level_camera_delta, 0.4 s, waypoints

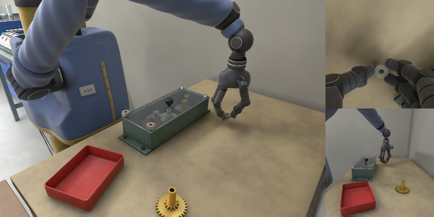R 248 417 727, 0 100 -1, -100 0 -3, 17, tips 0 -20 176, 15 19 178, -15 19 178. Base. Camera 1283, 0 48 88, 100 0 0

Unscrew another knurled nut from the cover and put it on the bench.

R499524501500524500485t500510496i500492497m500490497 B500500500
